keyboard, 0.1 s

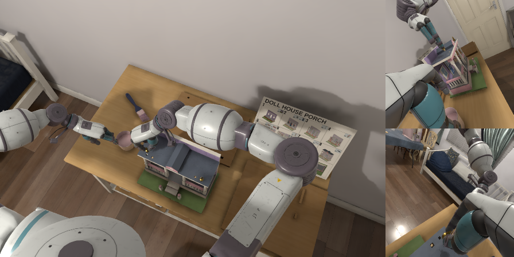R -194 1156 494, -2 100 -6, -100 -2 0, 0, tips 21 43 153, 25 68 155, 8 55 82. L -394 1267 569, 26 97 -2, -96 26 9, 46, tips 21 -12 153, 21 -103 154, 9 -54 93. Base. Camera 1441, 0 89 45, 100 0 0

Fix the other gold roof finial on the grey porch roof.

R> a1 f2 s1 thumb 1 1 0
